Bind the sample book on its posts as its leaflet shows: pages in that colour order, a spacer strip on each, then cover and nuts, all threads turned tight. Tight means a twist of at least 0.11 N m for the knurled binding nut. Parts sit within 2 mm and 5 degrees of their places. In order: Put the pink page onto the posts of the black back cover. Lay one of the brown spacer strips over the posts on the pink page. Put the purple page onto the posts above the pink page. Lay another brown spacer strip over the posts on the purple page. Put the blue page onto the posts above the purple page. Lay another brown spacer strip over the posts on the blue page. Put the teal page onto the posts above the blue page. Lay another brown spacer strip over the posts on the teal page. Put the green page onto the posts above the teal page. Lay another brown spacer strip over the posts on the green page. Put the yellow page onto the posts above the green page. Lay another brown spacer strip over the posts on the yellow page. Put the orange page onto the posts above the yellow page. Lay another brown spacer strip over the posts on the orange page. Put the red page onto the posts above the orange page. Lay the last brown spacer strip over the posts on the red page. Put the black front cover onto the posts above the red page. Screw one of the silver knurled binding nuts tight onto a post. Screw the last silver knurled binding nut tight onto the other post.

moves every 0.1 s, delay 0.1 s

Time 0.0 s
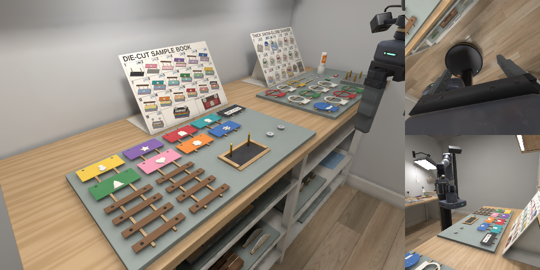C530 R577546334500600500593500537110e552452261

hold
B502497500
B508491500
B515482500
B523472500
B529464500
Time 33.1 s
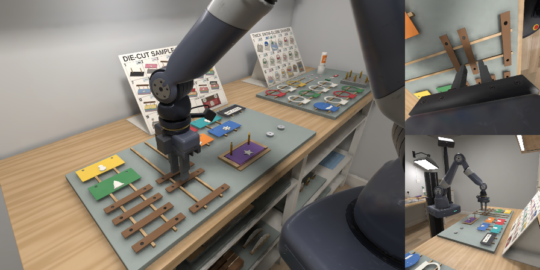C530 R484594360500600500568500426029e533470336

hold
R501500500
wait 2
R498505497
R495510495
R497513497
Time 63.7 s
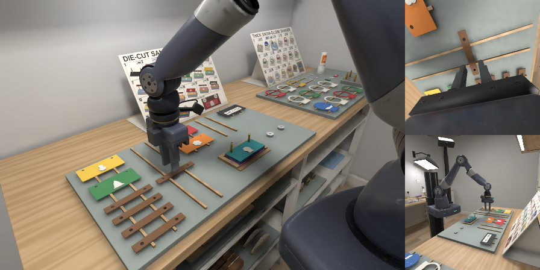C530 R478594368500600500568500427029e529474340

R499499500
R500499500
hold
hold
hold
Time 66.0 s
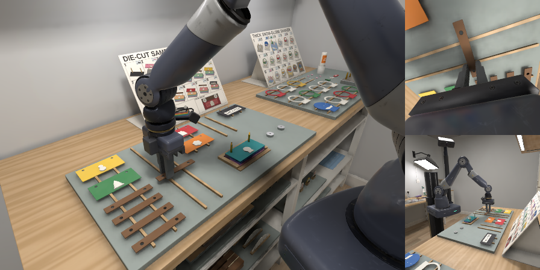C530 R475598366500600500568500426018e526476340

R530475516
R540479521500499500500
R545486525
R546491526
R546496526
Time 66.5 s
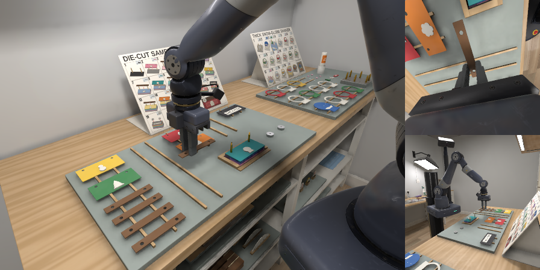C530 R490586374500600500568500427018e541467341

R546499526
R542502524
R537503521
R528503516501499500500
R520502510
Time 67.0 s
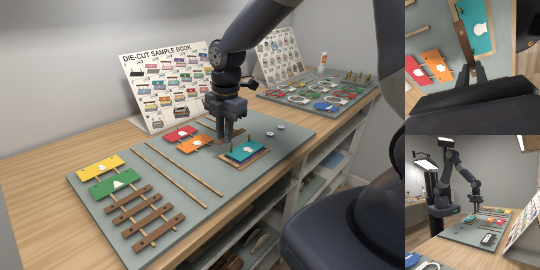C530 R516586389500600499568500427018e552464346

R513501506
R507501503
hold
R501500500
hold
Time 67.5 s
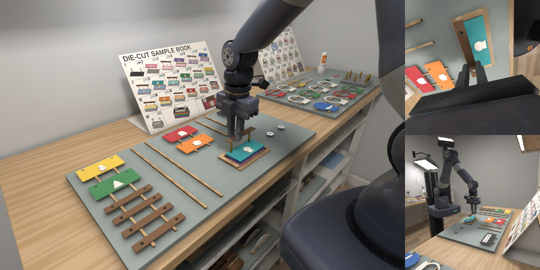C530 R522587392500600500569500427018e555464348

hold
R501502500
R501505500
R501507500
R501507500
R501509500
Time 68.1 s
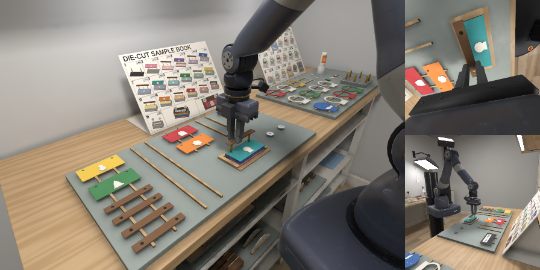C530 R522589392500600500569500427018e554464349

R501512499
R501513499
R501513500
R501509500
R500505500500500500510
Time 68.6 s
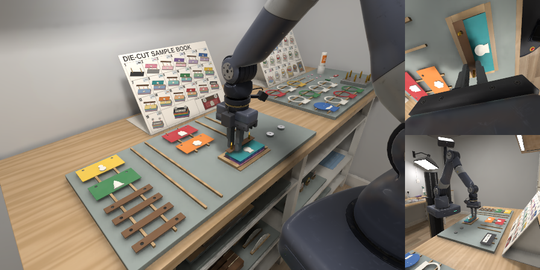C530 R522595392500600500569500427018e551467353

R500502500500500500508
hold
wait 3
R501493499
R501486499
R501479500
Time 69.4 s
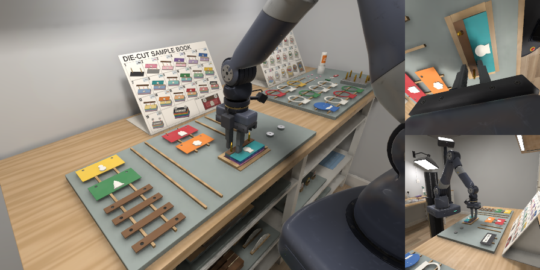C530 R522596392500600500569500427026e551468353

R499475499500500500540
R488479494500500500540
R475488489500500500540
R464495485500500500536
R457500482
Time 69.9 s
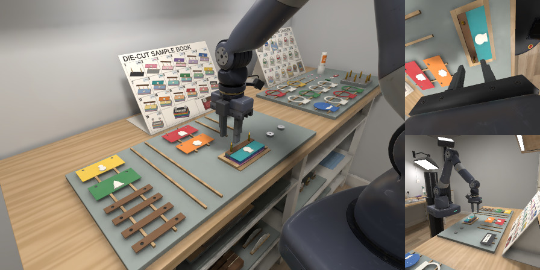C530 R518586390500600500569500427039e552464347

R454503480
R454504480500501500500
R455505481
R455505481
R455505481
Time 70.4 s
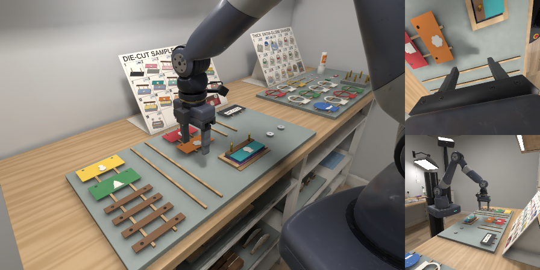C530 R491588380501600500568500427071e539469344

R454506481
R455506481
R456505481
R456505481
R456505482
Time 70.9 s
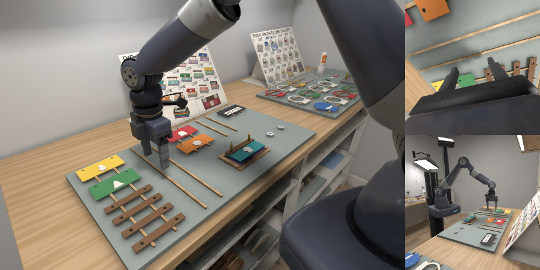C530 R468591371501600500568500427071e524478340

R459505483
R466504485
R474502488
R482501492
R489500496500501501500
